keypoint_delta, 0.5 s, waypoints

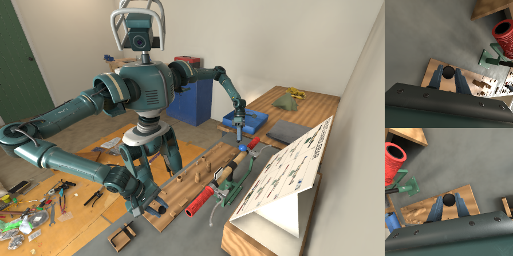R -112 567 404, 53 84 12, -66 49 -57, 29. L 283 567 876, -1 84 -55, -44 -50 -75, 29. Base. Camera 656, 0 49 87, 100 0 0

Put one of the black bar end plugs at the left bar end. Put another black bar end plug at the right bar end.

R510512406531436540575421589 L590512503465435463424420411
